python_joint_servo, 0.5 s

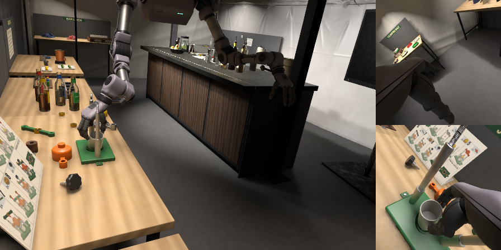R joints 18 12 50 -27 -57 80, 506 -478 82, 0 0 -100, 35 -94 -1, 51, tips 16 13 124, 23 79 125, 5 79 125, -11 40 66, -27 37 59. L joints 21 21 79 22 -64 -4, 592 424 232, 0 0 -100, -100 0 0, 96, tips 15 12 123, 26 -105 124, 5 -106 125, -16 -106 122, -40 -102 103. Torso joints 664. Base. Camera 1578 -641 548, -82 46 -35, 45 89 11
right.servo_j([0.319, 0.202, 0.881, -0.475, -0.998, 1.397])
right.gripper.move(0.051)
right.move_thumb(0.016, 0.013, 0.124)
right.move_index(0.023, 0.079, 0.125)
right.move_middle(0.005, 0.079, 0.125)
right.move_ring(-0.011, 0.040, 0.066)
right.move_little(-0.027, 0.037, 0.059)
left.servo_j([0.370, 0.365, 1.382, 0.392, -1.119, -0.075])
left.gripper.move(0.096)
left.move_thumb(0.015, 0.012, 0.123)
left.move_index(0.026, -0.105, 0.124)
left.move_middle(0.005, -0.106, 0.125)
left.move_ring(-0.016, -0.106, 0.122)
left.move_little(-0.040, -0.102, 0.103)
torso.move(0.664)
base.move(0.000, 0.000, 0.000)

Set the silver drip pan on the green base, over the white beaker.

right.gripper.move(0.066)
right.move_thumb(0.015, 0.006, 0.124)
right.move_index(0.024, 0.088, 0.125)
right.move_middle(0.005, 0.088, 0.125)
right.move_ring(-0.012, 0.040, 0.066)
right.move_little(-0.027, 0.038, 0.059)
